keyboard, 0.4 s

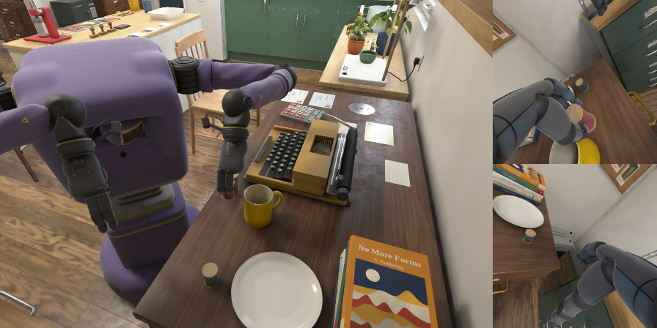R -294 429 396, 0 100 0, 41 0 -91, 83, tips 17 -11 104, 26 92 107, 7 92 107. L -50 478 516, -1 100 0, 6 0 100, 28, tips 17 -17 105, 26 -61 106, 7 -61 106. Camera 1372, 0 62 78, 100 0 0

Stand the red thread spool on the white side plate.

L> d57 r3 s77 q2 x15
